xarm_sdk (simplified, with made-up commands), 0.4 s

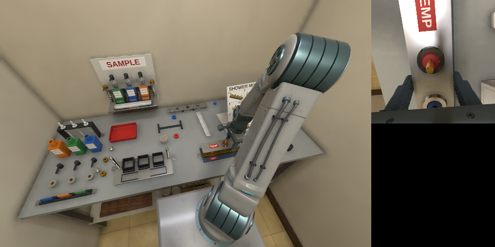R 374 -196 81, 0 0 -100, 100 0 0, 58. Base. Head -12 49. Camera 0 134 735, 65 -13 -75, -20 -98 0
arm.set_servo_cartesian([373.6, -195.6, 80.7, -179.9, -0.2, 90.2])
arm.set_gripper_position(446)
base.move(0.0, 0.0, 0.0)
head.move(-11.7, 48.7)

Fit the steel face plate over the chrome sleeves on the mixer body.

arm.set_servo_cartesian([372.6, -195.4, 79.6, -179.9, -0.1, 90.2])
arm.set_gripper_position(531)
